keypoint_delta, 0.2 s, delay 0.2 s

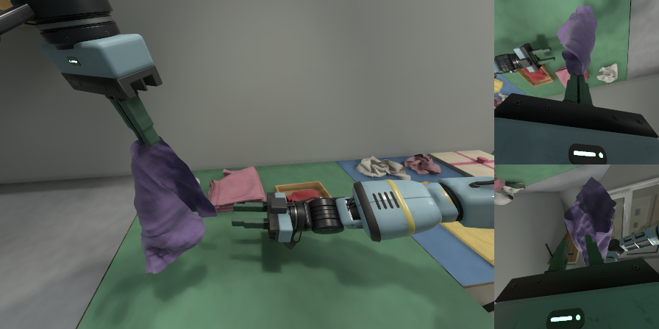R -23 328 262, -100 1 4, -4 0 -100, 32. L -153 108 234, 8 98 18, -89 0 45, 2. Base. Head -6 34. Camera 503, 0 57 82, 100 0 0

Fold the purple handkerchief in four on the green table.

R464506509498490489503490489 L500500500504500498496500502
